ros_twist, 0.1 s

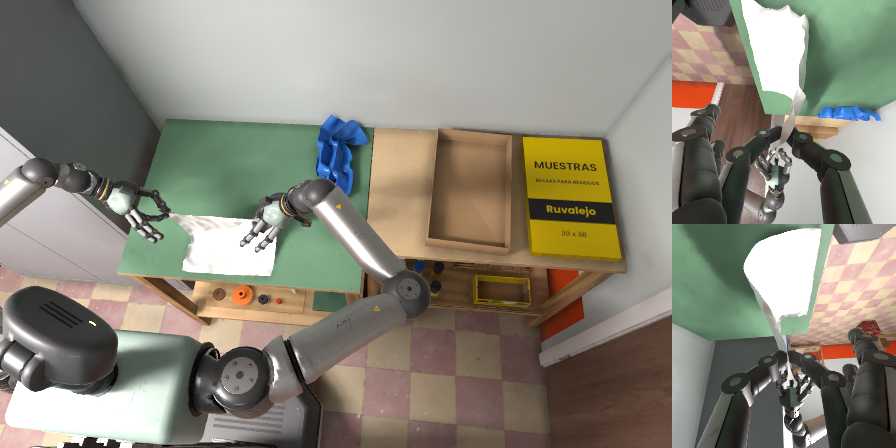R 514 -128 1047, 3 71 -71, -100 4 -1, 0, tips 0 -5 146, 23 78 145, 0 9 148, -23 78 145. L 520 143 1044, -1 -70 -71, 100 -2 1, 0, tips 0 8 146, 23 -78 145, 0 -7 149, -23 -78 145. Base. Camera 1 -467 2150, 42 10 -90, 10 -99 -6

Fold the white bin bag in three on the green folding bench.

right_twist: {linear: {x: -0.106, y: 0.005, z: -0.023}, angular: {x: 0.00, y: 0.00, z: 0.00}}
right_gripper: {position: 0.001}
right_thumb: {thumb_x: 0.000, thumb_y: -0.010, thumb_z: 0.000}
right_index: {index_x: 0.000, index_y: 0.019, index_z: -0.011}
right_middle: {middle_x: 0.000, middle_y: 0.015, middle_z: 0.005}
right_ring: {ring_x: 0.000, ring_y: 0.019, ring_z: -0.010}
left_twist: {linear: {x: -0.108, y: 0.003, z: -0.026}, angular: {x: 0.00, y: 0.00, z: 0.00}}
left_gripper: {position: 0.000}
left_thumb: {thumb_x: 0.000, thumb_y: 0.010, thumb_z: 0.010}
left_index: {index_x: 0.000, index_y: 0.000, index_z: 0.000}
left_middle: {middle_x: 0.000, middle_y: -0.014, middle_z: 0.014}
left_ring: {ring_x: 0.000, ring_y: 0.000, ring_z: 0.000}
cmd_vel: {linear: {x: 0.000, y: 0.000}, angular: {z: 0.00}}
